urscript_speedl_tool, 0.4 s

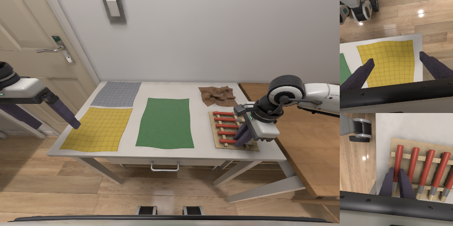R 284 430 228, 1 100 0, 8 0 100, 15. L -393 317 232, 0 100 0, -100 0 0, 128. Base. Head 0 48. Camera 1260, 0 74 67, 100 0 0

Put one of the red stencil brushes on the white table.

speedl(in_tool([0.000, 0.000, -0.014, 0.00, 0.00, 0.00]), a=5) # right
rq_move(236) # right
speedl(in_tool([0.000, 0.000, 0.000, 0.00, 0.00, 0.00]), a=5) # left
rq_move(0) # left
set_base([0.000, 0.000, 0.000])
set_head([0.00, 0.00])
